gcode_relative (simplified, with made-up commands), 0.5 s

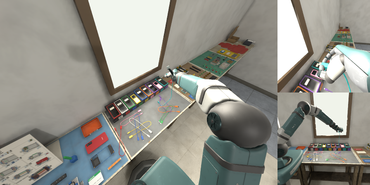R 534 569 335, -4 73 -69, 100 6 0, 5, tips 19 32 107, 18 58 109, 7 46 63. Base. Head 52 50. Camera -13 234 825, 40 51 -77, 79 -62 0

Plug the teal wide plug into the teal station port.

G91 G1 X-20.4 Y-0.9 Z116.6 A-1.0 B-0.1 C1.7 S0.0
M100 (thumb) 0.0 -1.0 0.9
M100 (index) -0.1 1.6 1.1
